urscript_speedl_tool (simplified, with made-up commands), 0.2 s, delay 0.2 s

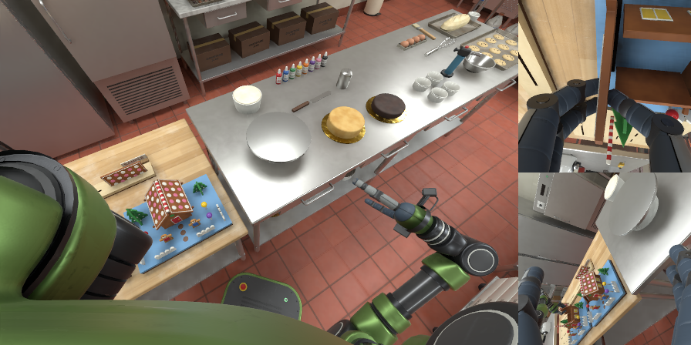R 287 526 254, -57 36 74, 60 80 7, 126, tips 0 -75 146, 12 74 147, -12 74 147. L -791 796 198, -40 90 -14, 48 8 -88, 1, tips 0 10 145, 12 -9 146, -12 -8 147. Base. Camera 1773, 0 86 51, 100 0 0

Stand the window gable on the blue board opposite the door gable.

right: speedl(in_tool([0.000, 0.000, 0.000, 0.00, 0.00, 0.00]), a=5)
right: rq_move(0)
right: set_thumb([0.000, 0.000, 0.000])
right: set_index([0.000, 0.000, 0.000])
right: set_middle([0.000, 0.000, 0.000])
left: speedl(in_tool([0.000, 0.000, 0.000, 0.00, 0.00, 0.00]), a=5)
left: rq_move(255)
left: set_thumb([0.000, 0.000, 0.000])
left: set_index([0.000, 0.000, 0.000])
left: set_middle([0.000, 0.000, 0.000])
set_base([0.000, 0.000, 0.00])
